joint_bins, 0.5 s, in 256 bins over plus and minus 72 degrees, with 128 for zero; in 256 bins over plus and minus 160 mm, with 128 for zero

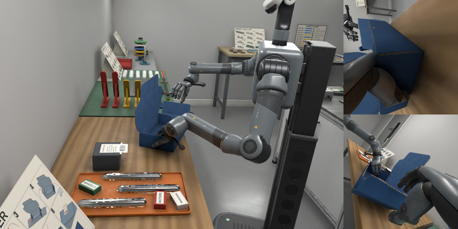R joints 13 62 -17 86 137 -66 -87, 526 -269 127, 16 57 -80, 21 78 59, 58, tips 17 9 124, 27 84 125, 6 84 125, -16 84 121. L joints 1 35 -28 111 48 -42 -85, 540 137 23, 72 -2 -70, 8 99 6, 5, tips 16 -23 124, 24 -45 116, 6 -45 112, -13 -44 109. Torso joints 703. Base. Camera 173 1364 693, 22 -90 -37, -97 -26 5

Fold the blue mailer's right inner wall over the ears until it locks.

131 114 125 115 128 120 116 155 128 128 128 128 128 128 128 128 128 128 128 128 128 128 128 128 128 128 128 0 128 128 128 128 128 128 128 128 128 128 128 128 128 128 128 128
